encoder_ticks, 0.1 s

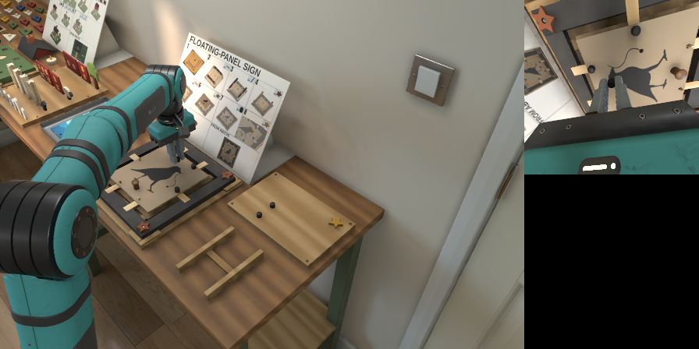R joints 30 13 92 0 75 -51, 686 -366 886, -1 0 -100, -35 94 0, 13. Base. Camera -246 -197 1642, 68 -31 -67, -41 -91 0
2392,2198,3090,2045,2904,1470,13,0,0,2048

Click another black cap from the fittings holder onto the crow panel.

2328,2224,3055,2049,2911,1533,0,0,0,2048
